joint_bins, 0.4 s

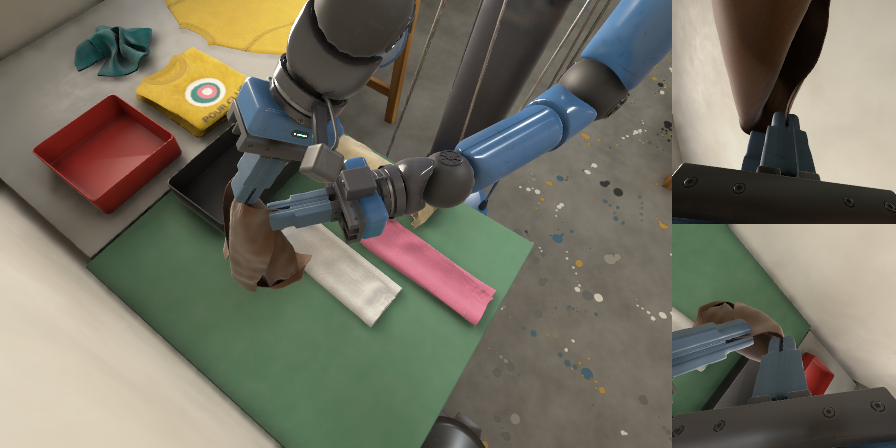R joints -26 33 99 -31 -107 133, 631 -63 1139, 50 -29 -81, 68 -44 58, 2. L joints -18 4 96 77 -19 -74, 621 -31 1097, 81 -59 8, 59 81 0, 2. Torso joints 762. Base. Camera 763 158 1503, -38 -28 -88, -60 80 1

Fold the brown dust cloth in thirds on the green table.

128 129 127 128 128 128 24 128 128 128 128 128 128 8 128 128 128 128
